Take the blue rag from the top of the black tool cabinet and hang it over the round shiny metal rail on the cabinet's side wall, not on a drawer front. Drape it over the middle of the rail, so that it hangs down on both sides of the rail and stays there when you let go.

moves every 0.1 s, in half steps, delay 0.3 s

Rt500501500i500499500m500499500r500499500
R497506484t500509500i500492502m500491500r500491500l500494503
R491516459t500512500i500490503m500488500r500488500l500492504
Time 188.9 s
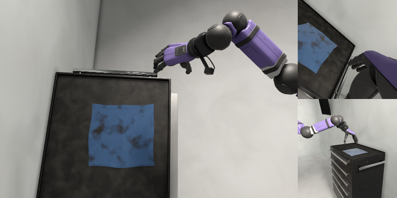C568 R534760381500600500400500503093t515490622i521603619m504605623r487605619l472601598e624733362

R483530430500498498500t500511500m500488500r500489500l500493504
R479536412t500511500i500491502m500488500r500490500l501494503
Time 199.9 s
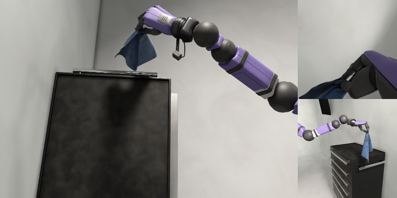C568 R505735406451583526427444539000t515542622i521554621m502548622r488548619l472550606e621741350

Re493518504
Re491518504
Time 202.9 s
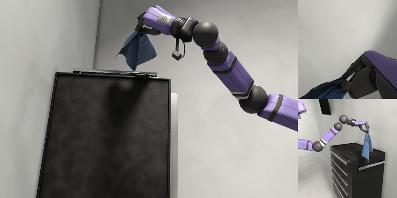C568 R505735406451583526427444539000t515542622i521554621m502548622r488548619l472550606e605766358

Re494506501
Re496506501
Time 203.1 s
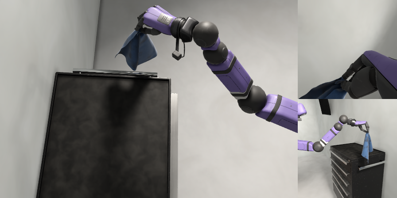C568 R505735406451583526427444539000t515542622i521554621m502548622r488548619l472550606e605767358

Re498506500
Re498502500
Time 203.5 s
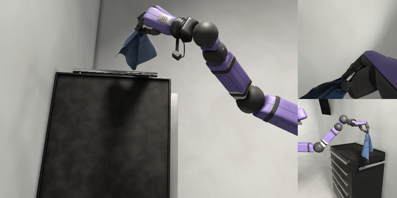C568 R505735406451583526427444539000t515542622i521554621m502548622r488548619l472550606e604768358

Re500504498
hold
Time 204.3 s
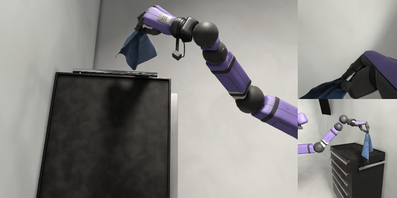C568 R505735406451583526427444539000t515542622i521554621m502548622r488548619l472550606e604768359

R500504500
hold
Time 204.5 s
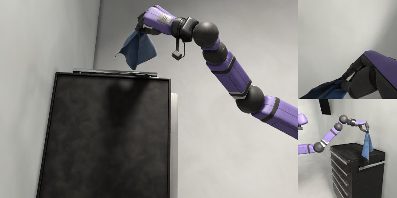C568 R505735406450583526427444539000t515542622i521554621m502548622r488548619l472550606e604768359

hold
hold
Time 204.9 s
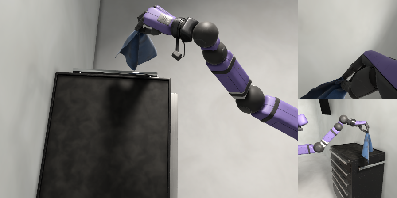C568 R505735406451583526427444539000t515542622i521554621m502548622r488548619l472550606e604768359

R482508483502500502500
R464516467503498505500
R447524446504496507500
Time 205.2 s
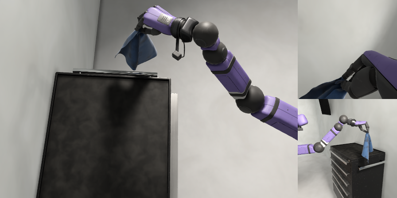C568 R505735406451583526427444539000t515542622i521554621m502548622r488548619l472550606e604768359

R440526441506496509500
R437526434506494509500
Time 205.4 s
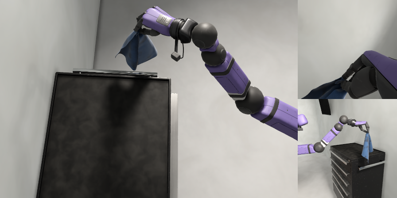C568 R502736403449582526427443538000t515542622i521554621m502548622r488548619l472550606e602769355

R438524430506494511500
R440522431504496511500
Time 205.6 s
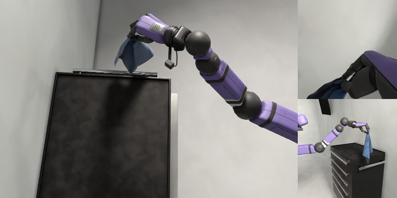C568 R496739397446580527428440536000t515542622i521554621m502548622r488548619l472550606e600771351

R443524435504498509500
R450528449504498509500
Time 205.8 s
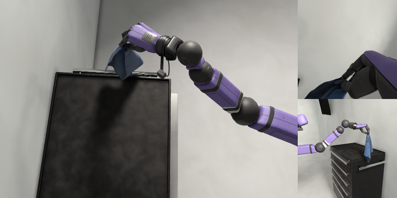C568 R489741391443578527430437533000t515542622i521554621m502548622r488548619l472550606e599772346

R461536472504498509500
R473548500504500507500
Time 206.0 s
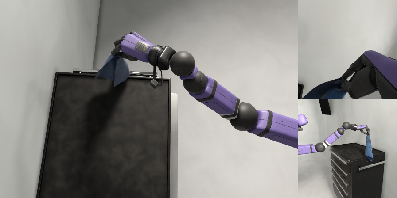C568 R483743384440575528432434532000t515542622i521554621m502548622r488548619l472550606e597772341

R481554518
R489556535501502504500
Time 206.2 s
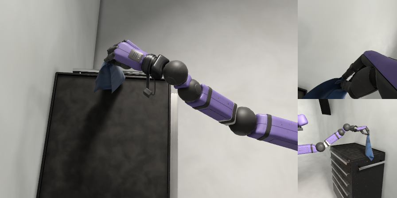C568 R479747380438573529434432530000t515542622i521554621m502548622r488548619l472550606e596774339

R495554544501504504500
R499550551501506504500
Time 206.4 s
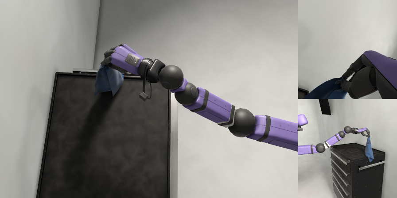C568 R477752382437572530435430530000t515542622i521554621m502548622r488548619l472550606e597777339

R500546555501506504500
R502546555500506502500
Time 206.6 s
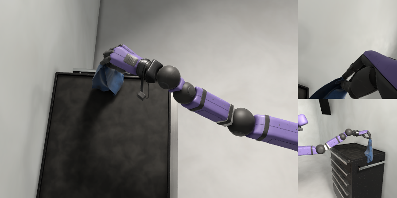C568 R476758386436571531436429530000t515542622i521554621m502548622r488548619l472550606e597780342

R502552549500504502500
R503558534500504502500
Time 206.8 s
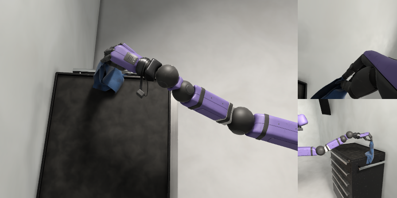C568 R476762392436570532438428531000t515542622i521554621m502548622r488548619l472550606e598781344

R504566526500504500500
R505564523498504500500
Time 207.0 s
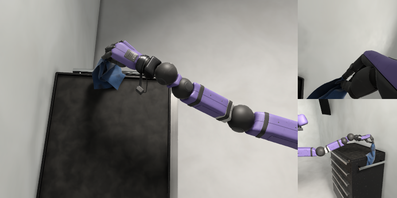C568 R476767397436570533438428532000t515542622i521554621m502548622r488548619l472550606e599783346

R508558529496504501500
R515544542490504502500
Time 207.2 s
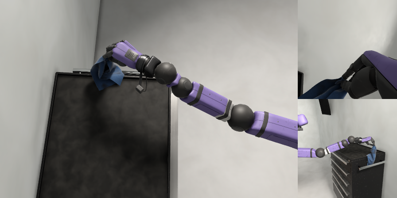C568 R477774400437569534439428533000t515542622i521554621m502548622r488548619l472550606e600787347

R520532553486504501500
R525522566480506504500
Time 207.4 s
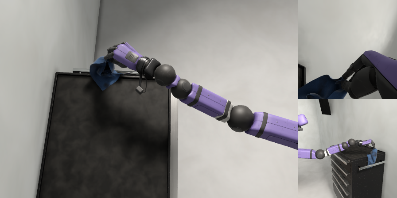C568 R477780402437570534440428535000t515542622i521554621m502548622r488548619l472550606e601790348

R527524570478506505500
R536532570475508507500
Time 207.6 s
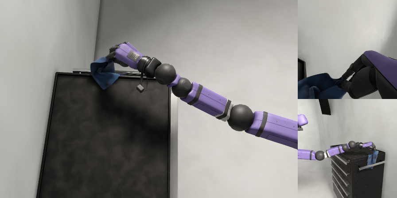C568 R479783407437571532441430539000t515542622i521554621m502548622r488548619l472550606e602791351

R539540567475510507500
R537552559473510508500
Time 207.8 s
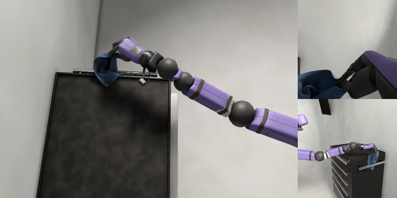C568 R482786414436572528443432546000t515542622i521554621m502548622r488548619l472550606e604791355

R536558554473508510500
R535568548472508510500
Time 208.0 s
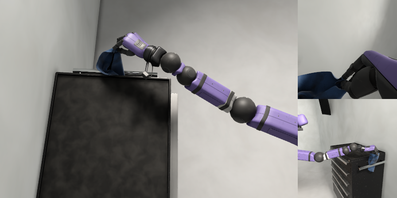C568 R486790421435572524446435554000t515542622i522554621m502548622r488548619l472550606e606793359

R534574542472508510500
R526578527470506513500
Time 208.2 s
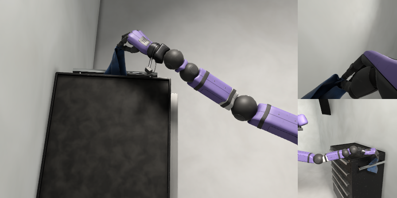C568 R489795426433572519450438561000t515542622i522554621m502548622r488548619l472550606e609797362

R522580518470506513500
R519584504470504513500
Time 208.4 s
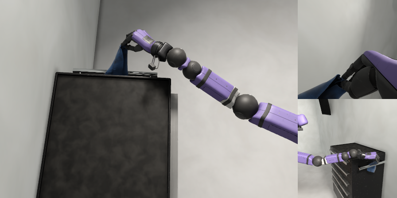C568 R493803430431571513454443568000t515543622i522554621m502548622r488548619l472550606e612800364

R515582493472500512500
R512574481474498512500
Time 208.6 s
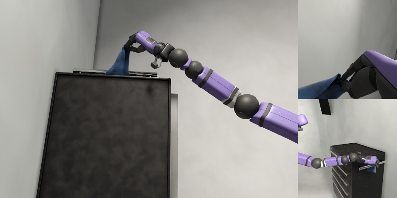C568 R495811432428569507458449575000t515543622i522554621m502548622r488548619l472550606e614805365

R509562476478496511500
R507544476483496508500
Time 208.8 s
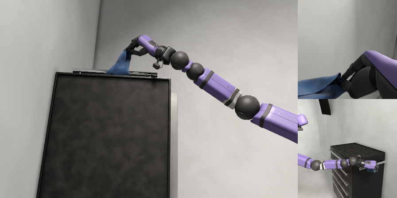C568 R497819432425566501461455580000t515543622i522554621m502548622r488548619l472550606e617809365

R504528483489496506500
R502512491
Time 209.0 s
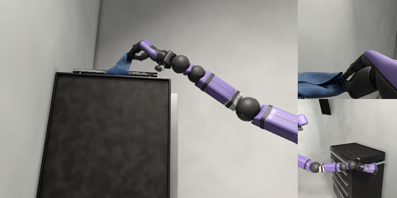C568 R497826429423563495461460583000t515543622i522554621m502548622r488548619l472550606e619813365

hold
hold
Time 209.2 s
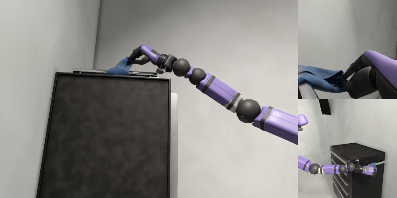C568 R498829427421561491461462584000t515543622i522554621m502548622r488548619l472550606e620816364

hold
R503504512
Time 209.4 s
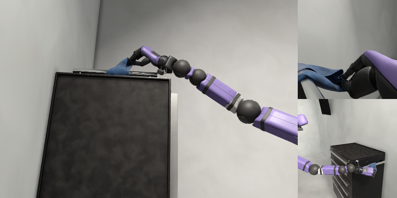C568 R498829426421560490461463584000t515543622i522554621m502548622r488548619l472550606e620816364

R507506523
R509506533
R509504533
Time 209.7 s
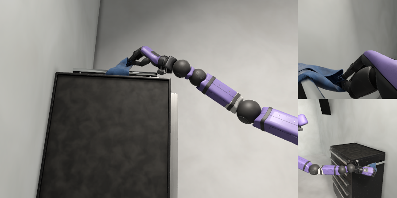C568 R498829426421560490461463584000t515543622i522554621m502548622r488548619l472550606e620816365

R506504527
R504502520
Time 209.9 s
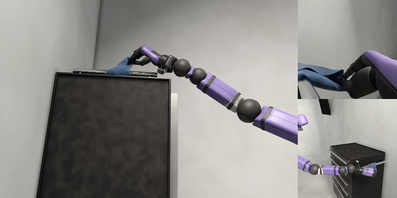C568 R499830429421560490461463584000t515543622i522554621m502548622r488548619l472550606e620814367

R502502510
hold
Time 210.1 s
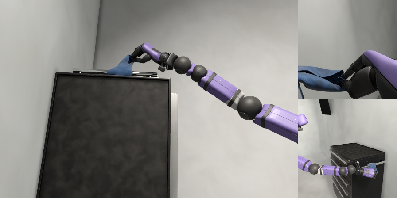C568 R500831433421560490461463584000t515543622i522554621m502548622r488548619l472550606e620811369

hold
hold
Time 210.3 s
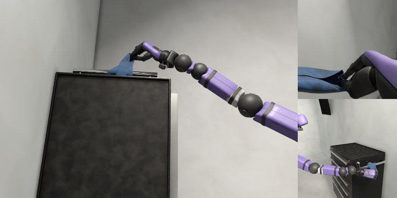C568 R500831434421560490461463584000t515543622i522554621m502548622r488548619l472550606e620810369

Rt505532480i498480491
Rt504524486i498485494m502496497r500504501l499503501
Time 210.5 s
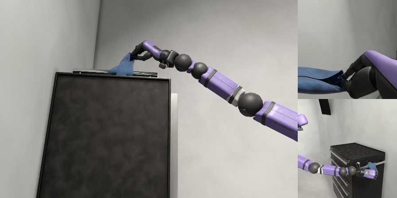C568 R500831434421560490461463584000t515543622i522554621m502548622r488548619l472550606e620810369

Rt501505496i499499500m501506500r500509501l499508501
Rt500489500i501509502m500513501r500515500l500513502
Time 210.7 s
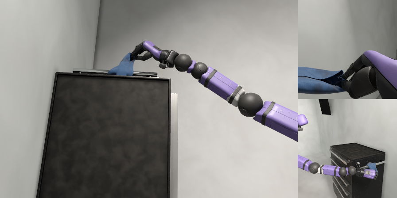C568 R500831434421560490461463584000t515543622i522554621m502548622r488548619l472550606e620810369

Rt500486501i502510502m501512500r500511500l501514501
Rt500486502i501510502m502512500l501509500
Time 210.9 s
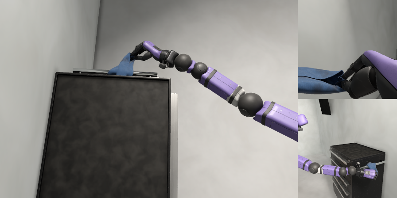C568 R500831434421560490461463584000t514543621i519555621m503549622r487550620l472552607e620810369

Rt500494501i500504501m501506500r500504499l501505500
Rt500499500r500503499
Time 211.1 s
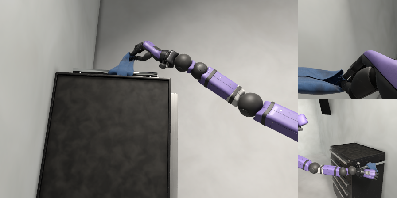C568 R500831434421560490461463584005t515538621i521559622m503558623r487559620l471560608e620810369

Ri500499500
Rm500499500
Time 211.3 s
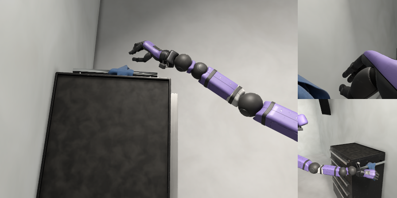C568 R500831434421560490461463584021t515529622i521566623m504565623r487563620l472566608e620810369

R502500500t500498500i500502500m500502500r500503500l500503500
R513498505500498500500
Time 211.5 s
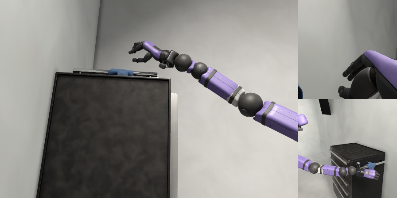C568 R500831434421560490461463584021t515529622i521566623m504566623r487565619l473567608e620810369

R527494513500494498500
R541490520501490496500t500495500i500506500m500505500r500505500l500504500
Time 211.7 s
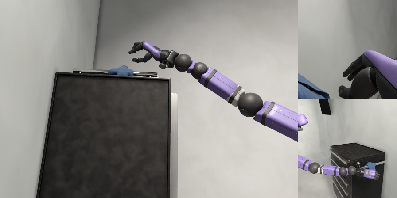C568 R500831434421560490461463584021t515530622i521565623m504565623r487565619l473568608e620810369

R549486518501486496500t500498500i500502500m500502500r500502500l500502500
R556480512503480495500t500492500i500509500m500507500r500508500l500507499
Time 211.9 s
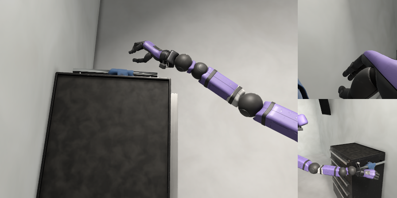C568 R502830435421561490460463584024t515528622i521567623m504567623r487568619l473570608e622812370

R560474505505476493500t500499500i500500499m500501500r500501500l500501500
R564466501506472490500t500491500i500508499m500508500r500508500l500508499
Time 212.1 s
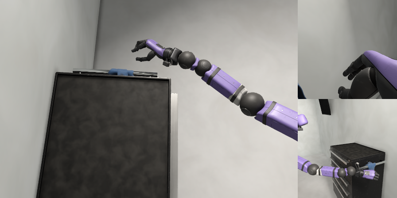C568 R506829437423562487457463582029t515526622i521570624m504570623r487570619l473572608e626814373

R562462495506468489500t500499500i500500499m500501500r500501500l500501500
R559462491506468489500t500491500i500509500m500509500r500509500l500508498
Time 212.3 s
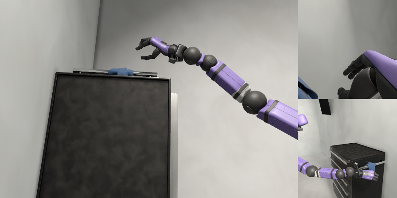C568 R512827437425563482450463578035t515523622i521574624m504573623r487574619l472575608e630815376

R556464492506470489500t500497500i500502500m500502500r500502500l500502500
R543472493504476491500t500492500i500508500m500508500r500508500l500508498
